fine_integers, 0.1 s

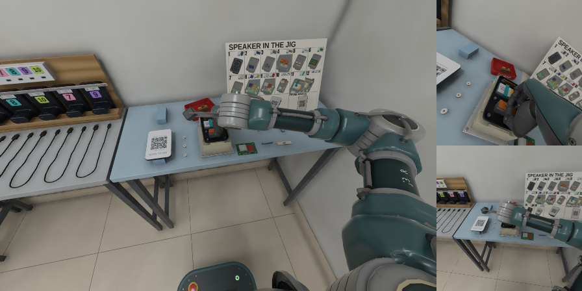R 540 -82 81, 12 9 -99, 99 -9 11, 0, tips 17 39 106, 19 53 108, 6 45 62, -10 43 56, -22 42 51. Base. Camera 129 -17 494, 63 -11 -77, -18 -98 0
53962,-8167,8066,22905,21112,2349,0,1719,3927,10621,1888,5292,10840,647,4523,6249,-1036,4305,5557,-2170,4169,5067,0,0,0

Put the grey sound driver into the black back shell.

53868,-8207,6498,23401,20987,1236,40,1952,5004,9979,2111,4201,10115,647,4448,6313,-1061,4272,5570,-2109,4116,5101,3,-1,0
